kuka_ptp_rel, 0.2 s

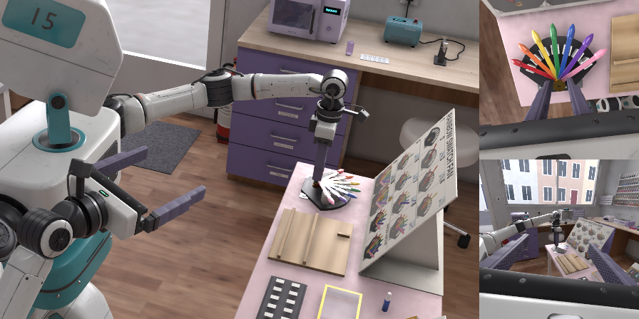R joints 49 64 0 141 -70 49 17, 326 -83 350, 39 92 -7, 91 -40 -12, 128. L joints 95 52 -79 53 -97 103 1, 548 493 57, 1 0 -100, 1 -100 0, 35. Torso joints 202. Base. Camera 625 -940 963, -17 83 -53, 96 26 9

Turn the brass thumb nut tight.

L: PTP_REL {A1 -0.31, A2 -0.05, A3 0.59, A4 0.32, A5 -0.61, A6 0.25, A7 20.07}
